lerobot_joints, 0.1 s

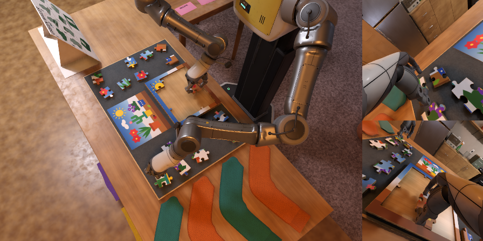R joints 81 21 -95 120 -141 93 -56, 419 38 896, 1 4 -100, 100 -2 1, 26, tips 15 22 122, 17 78 124, 7 49 68, -11 46 60. L joints 42 44 -48 88 37 -59 41, 751 271 888, 0 0 -100, -99 14 0, 30, tips 14 -19 122, 16 -83 124, 7 -47 80, -11 -43 71. Torso joints 786. Base. Camera 883 606 1896, -27 -41 -87, -83 56 0
{"right_j1.pos": 81.3, "right_j2.pos": 20.6, "right_j3.pos": -94.7, "right_j4.pos": 120.4, "right_j5.pos": -141.5, "right_j6.pos": 93.4, "right_j7.pos": -55.9, "right_grip.pos": 25, "right_thumb_x.pos": 14.9, "right_thumb_y.pos": 21.5, "right_thumb_z.pos": 122.5, "right_index_x.pos": 16.9, "right_index_y.pos": 78.5, "right_index_z.pos": 123.7, "right_middle_x.pos": 6.6, "right_middle_y.pos": 48.7, "right_middle_z.pos": 67.6, "right_ring_x.pos": -10.8, "right_ring_y.pos": 46.1, "right_ring_z.pos": 59.9, "left_j1.pos": 42.4, "left_j2.pos": 44.2, "left_j3.pos": -47.7, "left_j4.pos": 88.1, "left_j5.pos": 37.1, "left_j6.pos": -59.1, "left_j7.pos": 40.7, "left_grip.pos": 29, "left_thumb_x.pos": 14.4, "left_thumb_y.pos": -18.6, "left_thumb_z.pos": 122.4, "left_index_x.pos": 16.3, "left_index_y.pos": -82.6, "left_index_z.pos": 123.8, "left_middle_x.pos": 6.8, "left_middle_y.pos": -46.8, "left_middle_z.pos": 79.6, "left_ring_x.pos": -10.9, "left_ring_y.pos": -43.5, "left_ring_z.pos": 71.0, "t1.pos": 785.8, "forward.pos": 0.0, "left.pos": 0.0, "turn_left.pos": 0.0}

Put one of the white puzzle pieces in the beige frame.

{"right_j1.pos": 80.8, "right_j2.pos": 16.2, "right_j3.pos": -93.9, "right_j4.pos": 119.1, "right_j5.pos": -141.0, "right_j6.pos": 95.9, "right_j7.pos": -54.2, "right_grip.pos": 10, "right_thumb_x.pos": 15.9, "right_thumb_y.pos": 34.0, "right_thumb_z.pos": 119.5, "right_index_x.pos": 18.7, "right_index_y.pos": 65.9, "right_index_z.pos": 119.6, "right_middle_x.pos": 6.6, "right_middle_y.pos": 48.7, "right_middle_z.pos": 67.5, "right_ring_x.pos": -10.8, "right_ring_y.pos": 46.2, "right_ring_z.pos": 59.8, "left_j1.pos": 42.9, "left_j2.pos": 44.4, "left_j3.pos": -47.6, "left_j4.pos": 84.3, "left_j5.pos": 38.9, "left_j6.pos": -56.2, "left_j7.pos": 37.7, "left_grip.pos": 29, "left_thumb_x.pos": 14.3, "left_thumb_y.pos": -18.2, "left_thumb_z.pos": 122.2, "left_index_x.pos": 15.7, "left_index_y.pos": -82.5, "left_index_z.pos": 123.7, "left_middle_x.pos": 6.8, "left_middle_y.pos": -46.8, "left_middle_z.pos": 79.8, "left_ring_x.pos": -10.8, "left_ring_y.pos": -43.3, "left_ring_z.pos": 70.6, "t1.pos": 785.8, "forward.pos": 0.0, "left.pos": 0.1, "turn_left.pos": 0.0}
